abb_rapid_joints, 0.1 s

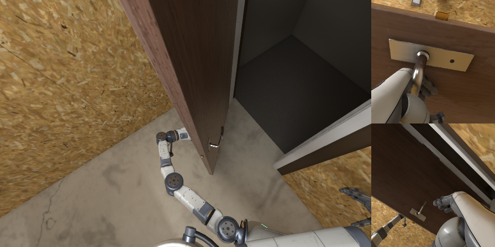R joints -14 30 61 123 131 -96 46, 240 -236 1155, -19 98 -5, 98 18 -4, 96, tips 15 -12 123, 21 106 124, 4 106 125, -13 107 122, -28 104 102. L joints 76 69 -99 40 -4 81 30, 494 416 982, 68 -28 -68, 4 94 -35, 38, tips 15 -21 124, 21 -72 126, 3 -76 126, -12 -72 122, -28 -75 109. Torso joints 596. Camera 170 227 2007, 32 24 -92, 23 -96 -17
T_ROB_R: MoveAbsJ [-13.9,30.4,61.3,122.8,131.1,-96.0,45.9], vmax, fine, tool0;
T_ROB_R: g_MoveTo 96.0;
T_ROB_R: Set_thumb [14.9,-12.1,123.0];
T_ROB_R: Set_index [21.1,105.7,124.2];
T_ROB_R: Set_middle [3.9,106.4,125.3];
T_ROB_R: Set_ring [-12.5,106.7,121.6];
T_ROB_R: Set_little [-28.2,104.4,102.2];
T_ROB_L: MoveAbsJ [76.0,68.7,-99.4,40.4,-3.7,81.2,30.3], vmax, fine, tool0;
T_ROB_L: g_MoveTo 37.5;
T_ROB_L: Set_thumb [14.9,-21.3,124.3];
T_ROB_L: Set_index [20.8,-71.9,125.7];
T_ROB_L: Set_middle [3.5,-75.7,125.6];
T_ROB_L: Set_ring [-12.2,-72.5,121.6];
T_ROB_L: Set_little [-27.5,-74.6,109.0];
Set_torso [596.5];

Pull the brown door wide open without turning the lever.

T_ROB_R: MoveAbsJ [-13.9,30.4,61.3,122.8,131.2,-96.0,45.9], vmax, fine, tool0;
T_ROB_R: Set_thumb [14.9,-12.0,123.1];
T_ROB_R: Set_index [21.1,105.6,124.3];
T_ROB_R: Set_ring [-12.6,106.7,121.6];
T_ROB_L: MoveAbsJ [77.7,72.1,-99.3,44.7,-5.1,80.3,31.5], vmax, fine, tool0;
T_ROB_L: g_MoveTo 38.1;
T_ROB_L: Set_thumb [14.9,-19.7,124.3];
T_ROB_L: Set_index [20.8,-73.5,125.7];
T_ROB_L: Set_middle [3.8,-75.8,125.3];
T_ROB_L: Set_ring [-12.2,-74.0,121.6];
T_ROB_L: Set_little [-27.6,-76.2,109.0];
